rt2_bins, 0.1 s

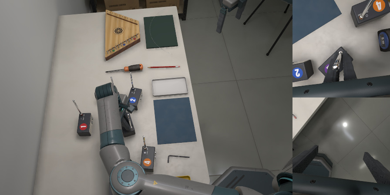R 721 -334 212, 0 0 -100, 0 -100 0, 128. L 667 340 73, -20 -13 -97, -53 85 0, 10. Camera 228 550 1126, 41 -30 -86, -64 -77 -4

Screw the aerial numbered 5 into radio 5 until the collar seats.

0 128 128 128 128 128 128 0 128 127 128 128 128 83 255
